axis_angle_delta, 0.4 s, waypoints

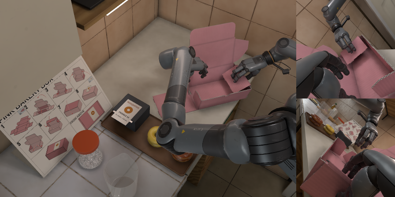R 512 -217 959, 21 32 -93, 23 90 36, 42, tips 16 19 124, 26 78 125, 6 77 124, -13 40 63. L 583 1 1025, 14 -20 -97, 13 97 -18, 48, tips 17 -16 124, 26 -79 125, 6 -81 124, -13 -40 67. Base. Camera -93 639 1995, 54 -32 -78, -51 -86 1

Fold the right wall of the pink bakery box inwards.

right position: 0.0 0.0 0.0; gripper: 4.0; thumb: 0.0 0.1 -0.1; index: 0.0 -0.1 0.0; middle: 0.0 0.0 0.0; ring: 0.0 0.0 0.0
left position: 0.8 -0.3 -0.3; rotation: 0.48 -0.66 -0.57 10.4; gripper: 4.1; thumb: 0.0 -0.1 0.0; index: 0.0 0.5 0.0; middle: 0.0 0.4 0.0; ring: 0.0 0.0 -0.1
base: 0.0 0.0 0.0
